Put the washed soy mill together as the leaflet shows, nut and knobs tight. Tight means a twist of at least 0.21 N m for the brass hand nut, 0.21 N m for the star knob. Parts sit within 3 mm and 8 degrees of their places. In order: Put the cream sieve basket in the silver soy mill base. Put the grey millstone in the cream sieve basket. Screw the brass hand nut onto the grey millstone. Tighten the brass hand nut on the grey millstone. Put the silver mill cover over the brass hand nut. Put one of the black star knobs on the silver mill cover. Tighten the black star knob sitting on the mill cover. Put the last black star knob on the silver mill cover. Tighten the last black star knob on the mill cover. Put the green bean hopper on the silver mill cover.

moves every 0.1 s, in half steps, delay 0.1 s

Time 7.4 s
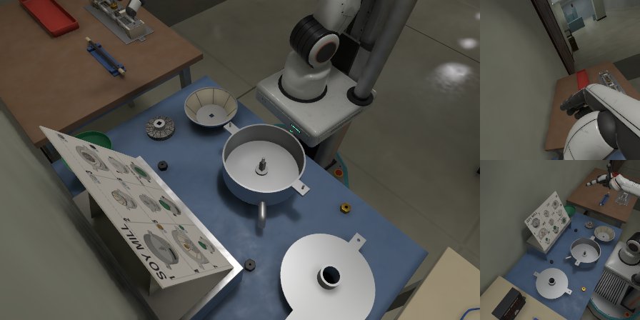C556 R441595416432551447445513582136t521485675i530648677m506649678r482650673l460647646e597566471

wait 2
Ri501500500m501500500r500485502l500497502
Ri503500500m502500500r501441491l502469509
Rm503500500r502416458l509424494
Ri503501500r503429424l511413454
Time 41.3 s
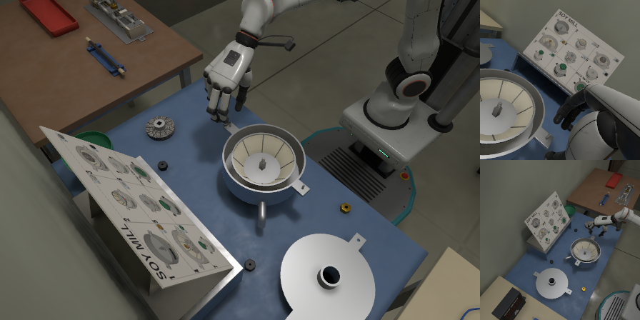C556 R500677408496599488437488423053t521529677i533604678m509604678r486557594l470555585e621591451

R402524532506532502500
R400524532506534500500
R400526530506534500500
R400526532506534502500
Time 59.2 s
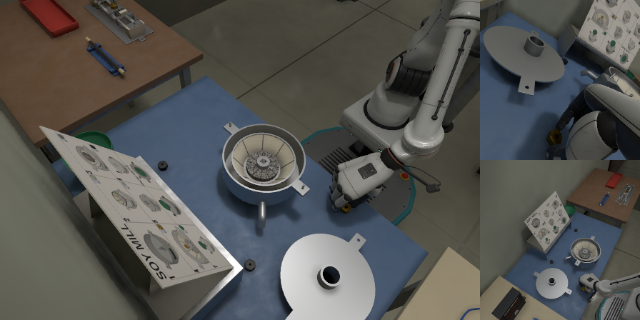C556 R592717352499600500405499468016t522540677i521593678m509562605r486557594l470556585e647587443

Rt502520494i503481494m500499495r500500496l501500496
Rt503527491i504474491r500500496
R500500500t502523493i503478493m500500495r500500496l501501496
Rt501515496i502484495m500500495r500500496l501501496
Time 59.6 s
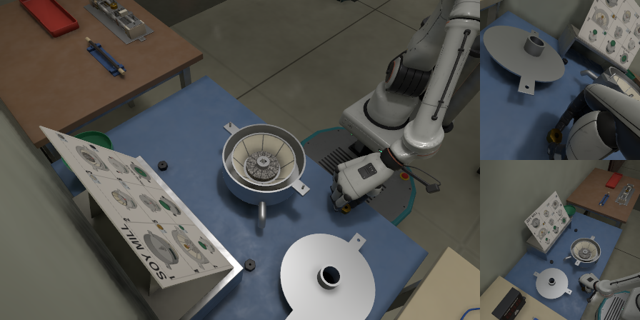C556 R592717352499600500405499468009t522545676i522590678m509561601r486557590l470556581e646587443

Rt500510497i501489497r500500496
Rt501510497m500500496r500501496l500501497
Rm500500496r500501496l500501497
R500496502m500500496r499501496l500501497
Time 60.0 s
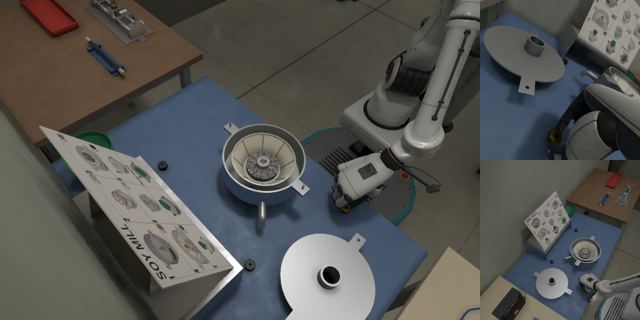C556 R592717352499600500405499468011t521543676i522590678m509561596r486557585l470557577e646587443

R500474502m500500496r499501496l500501497
R500446502
R500414502t501513497i502488497m500501497r500502498l500501498
R498396502m500502498
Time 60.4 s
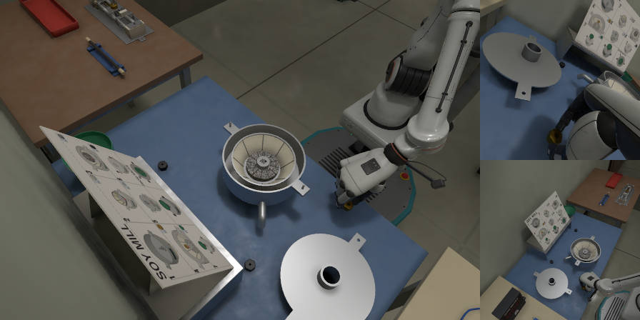C556 R592710352499600500405499468011t522543676i522590678m510561591r486558581l469559573e648587447

R488388505t501516496i502485496r500502499
R471396512t502518495i503482494r499502499
R444418524t502520494i504479493
R420440533t502523493i504476492
